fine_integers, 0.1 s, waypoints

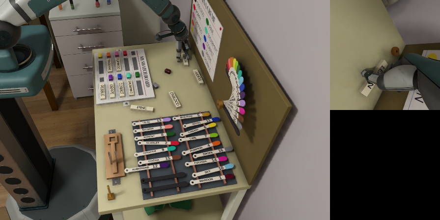R 685 237 829, 37 -44 -82, 25 89 -37, 0, tips 62 42 115, 22 62 125, 5 40 64. Base. Camera 444 -781 1633, 9 66 -75, 99 -12 2
68462,23651,82944,2291,26388,-5938,0,6237,4212,11452,2150,6199,12548,498,4021,6368,0,0,0

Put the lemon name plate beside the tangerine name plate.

66799,23707,82925,2283,26356,-5983,0,6233,4205,11452,2139,6139,12527,510,4034,6379,7,0,1
